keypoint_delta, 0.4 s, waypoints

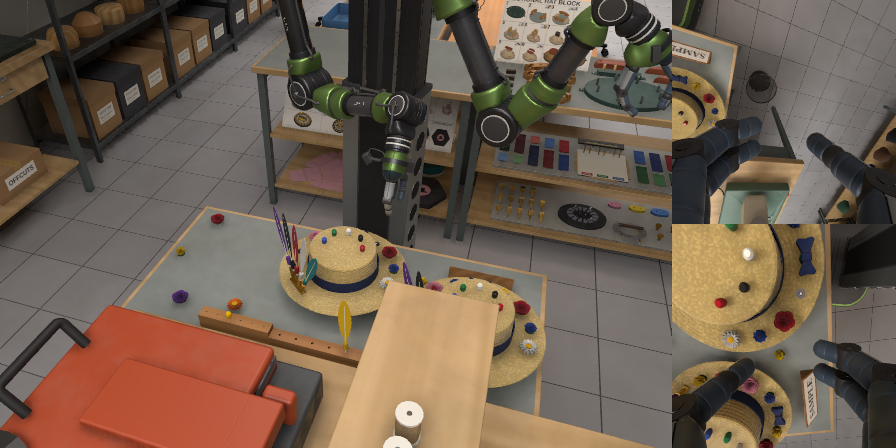R 137 847 1145, 1 100 0, 35 0 94, 51, tips 0 -35 145, 12 34 146, -12 33 146. L 639 539 1061, 22 97 -14, 97 -23 -10, 40, tips 0 29 146, 12 -28 146, -12 -28 146. Base. Camera 1086, -1 62 78, 100 1 0

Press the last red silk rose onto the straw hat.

R485504505496500499503498506t500500500i500500500m500500500 L500499500496501501504499500t500500500i500500500m500500500 B500500500
